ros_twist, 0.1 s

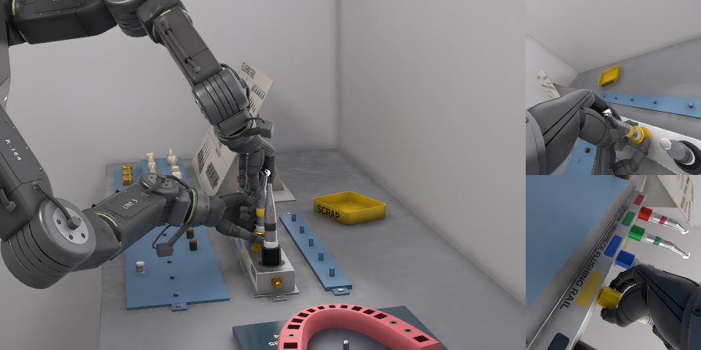R 542 -71 55, 81 -42 -41, 46 89 0, 24, tips 12 22 104, 20 59 105, 5 57 105, -8 34 53, -18 33 48. L 539 -68 133, 0 1 -100, -61 -79 0, 8, tips 14 -28 104, 18 -50 106, 4 -45 105, -11 -41 103, -24 -42 92. Base. Camera 329 -1433 514, 15 96 -25, 99 -16 -3

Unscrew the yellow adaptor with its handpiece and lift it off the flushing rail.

right_twist: {linear: {x: 0.002, y: 0.003, z: 0.000}, angular: {x: 0.00, y: 0.01, z: 0.18}}
right_gripper: {position: 0.009}
right_thumb: {thumb_x: -0.003, thumb_y: 0.014, thumb_z: 0.002}
right_index: {index_x: -0.010, index_y: -0.012, index_z: -0.002}
right_middle: {middle_x: 0.005, middle_y: -0.015, middle_z: 0.007}
right_ring: {ring_x: 0.000, ring_y: -0.001, ring_z: -0.015}
right_little: {little_x: 0.001, little_y: 0.000, little_z: -0.012}
left_twist: {linear: {x: 0.000, y: 0.000, z: 0.000}, angular: {x: 0.00, y: 0.00, z: -0.62}}
left_gripper: {position: 0.000}
left_thumb: {thumb_x: -0.016, thumb_y: 0.075, thumb_z: 0.020}
left_index: {index_x: 0.005, index_y: -0.070, index_z: 0.025}
left_middle: {middle_x: -0.001, middle_y: -0.026, middle_z: 0.010}
left_ring: {ring_x: 0.000, ring_y: 0.000, ring_z: 0.000}
left_little: {little_x: 0.000, little_y: 0.000, little_z: 0.000}
cmd_vel: {linear: {x: 0.000, y: 0.000}, angular: {z: 0.00}}
